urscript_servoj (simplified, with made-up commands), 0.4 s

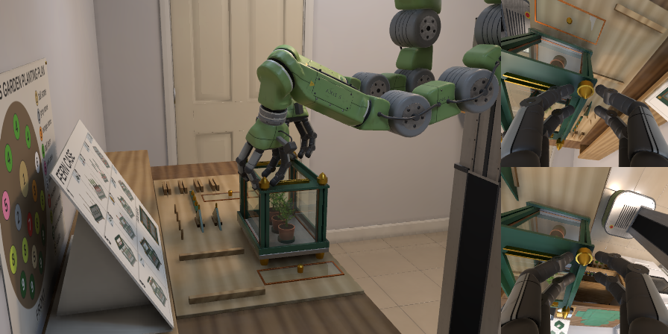R joints -12 -3 79 38 136 150 -58, 511 -36 219, -8 28 -96, -96 -26 0, 31, tips 18 -24 147, 18 24 146, -18 24 147, -18 -23 147. L joints 2 37 26 53 72 -141 -104, 662 150 218, 9 -28 -96, 95 30 0, 31, tips 19 23 147, 18 -23 146, -18 -23 147, -18 24 147. Torso joints 840. Base. Camera 942 1194 550, -23 -93 -27, -97 24 -1
right: servoj([-0.2014, -0.0518, 1.3778, 0.6558, 2.3781, 2.6223, -1.0201])
right: rq_move(192)
right: set_thumb([0.018, -0.024, 0.147])
right: set_index([0.018, 0.024, 0.146])
right: set_middle([-0.018, 0.024, 0.147])
right: set_ring([-0.018, -0.023, 0.147])
left: servoj([0.0405, 0.6383, 0.4468, 0.9202, 1.2567, -2.4583, -1.8082])
left: rq_move(193)
left: set_thumb([0.019, 0.023, 0.147])
left: set_index([0.018, -0.023, 0.146])
left: set_middle([-0.018, -0.023, 0.147])
left: set_ring([-0.018, 0.024, 0.147])
set_torso([0.840])
set_base([0.000, 0.000, 0.0000])

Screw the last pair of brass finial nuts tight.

right: servoj([-0.2050, -0.0202, 1.4223, 0.5375, 2.3506, 2.6455, -1.2184])
right: rq_move(191)
right: set_thumb([0.018, -0.023, 0.147])
right: set_ring([-0.018, -0.024, 0.147])
left: servoj([0.0402, 0.6360, 0.4492, 0.9218, 1.2580, -2.4595, -1.8053])
left: rq_move(192)
left: set_index([0.018, -0.024, 0.147])
left: set_ring([-0.018, 0.025, 0.147])
